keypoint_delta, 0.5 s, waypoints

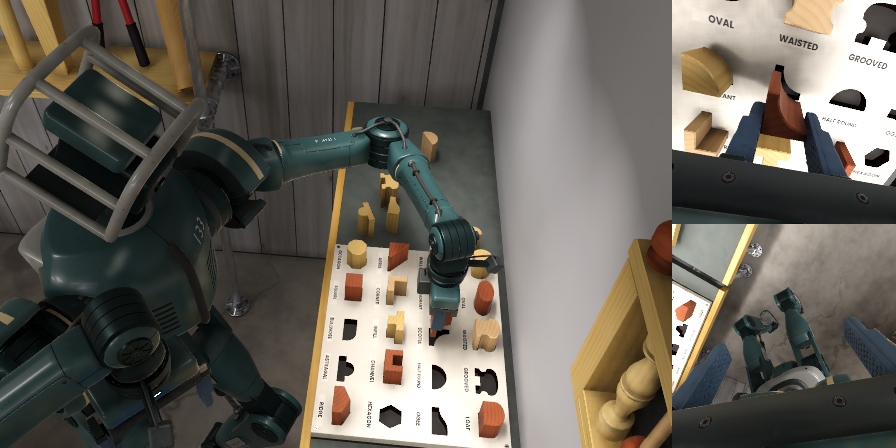R -204 756 361, 0 100 0, -77 0 -63, 110. L 193 1022 706, 0 100 0, -8 0 -100, 38. Base. Camera 1124, 0 74 67, 100 -1 0

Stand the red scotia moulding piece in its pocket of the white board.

R500500500 L500517499501501511500501485 B500500500
